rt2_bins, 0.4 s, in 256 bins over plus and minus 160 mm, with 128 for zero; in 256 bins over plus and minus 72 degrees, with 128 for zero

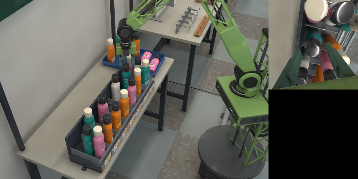R 759 -166 251, 0 0 -100, -99 11 0, 58. Base. Camera 960 1293 1374, -13 -73 -67, -99 17 0

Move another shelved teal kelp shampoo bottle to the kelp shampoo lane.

0 128 128 114 128 128 128 112 128 128 128
